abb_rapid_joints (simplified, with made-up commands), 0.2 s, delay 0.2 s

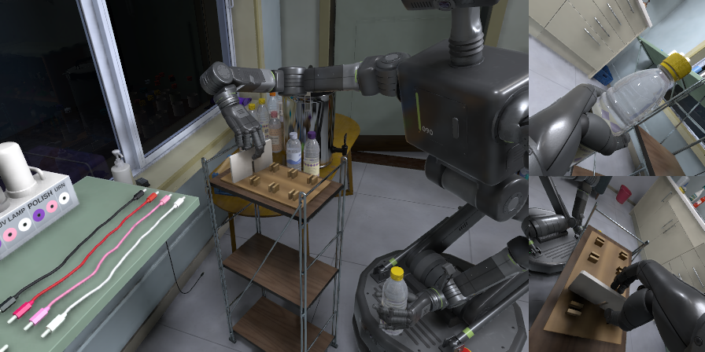R joints 87 57 -56 84 115 -100 -77, 508 -298 801, 0 2 -100, -32 95 2, 33, tips 15 23 124, 23 71 125, 6 71 125, -10 41 66, -22 39 59. L joints -11 1 -28 60 23 62 64, 292 48 433, 74 -67 -1, -67 -74 -3, 27, tips 16 -21 124, 24 -75 128, 4 -51 115, -12 -51 117, -28 -91 108. Torso joints 112. Base. Camera 820 601 1278, -31 -80 -51, -92 39 -6
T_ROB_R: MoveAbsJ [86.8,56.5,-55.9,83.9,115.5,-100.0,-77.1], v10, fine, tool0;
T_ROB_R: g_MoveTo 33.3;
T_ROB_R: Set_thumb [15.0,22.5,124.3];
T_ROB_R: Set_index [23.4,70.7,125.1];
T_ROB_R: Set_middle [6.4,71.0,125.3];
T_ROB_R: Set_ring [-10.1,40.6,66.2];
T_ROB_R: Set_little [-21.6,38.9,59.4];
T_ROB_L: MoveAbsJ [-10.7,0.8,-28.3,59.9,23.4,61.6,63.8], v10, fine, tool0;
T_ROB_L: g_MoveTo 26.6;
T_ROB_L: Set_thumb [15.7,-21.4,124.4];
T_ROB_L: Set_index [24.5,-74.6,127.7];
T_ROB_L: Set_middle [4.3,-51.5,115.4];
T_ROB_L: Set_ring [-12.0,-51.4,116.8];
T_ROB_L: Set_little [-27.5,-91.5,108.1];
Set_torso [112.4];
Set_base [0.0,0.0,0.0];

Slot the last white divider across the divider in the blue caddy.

T_ROB_R: MoveAbsJ [86.8,56.6,-55.9,84.0,115.5,-100.0,-77.2], v10, fine, tool0;
T_ROB_R: g_MoveTo 4.4;
T_ROB_R: Set_thumb [17.8,43.9,121.1];
T_ROB_R: Set_index [21.9,60.4,123.4];
T_ROB_R: Set_middle [3.9,60.6,122.4];
T_ROB_R: Set_ring [-10.2,40.8,66.2];
T_ROB_R: Set_little [-21.5,39.0,59.4];
T_ROB_L: MoveAbsJ [-11.0,0.8,-28.2,60.6,23.5,61.0,63.4], v20, fine, tool0;
T_ROB_L: g_MoveTo 12.0;
T_ROB_L: Set_thumb [16.8,-30.3,123.6];
T_ROB_L: Set_index [24.4,-72.5,127.7];
T_ROB_L: Set_middle [4.6,-48.7,113.1];
T_ROB_L: Set_ring [-11.9,-48.4,115.3];
T_ROB_L: Set_little [-27.5,-92.2,108.3];
Set_base [0.1,0.0,0.0];
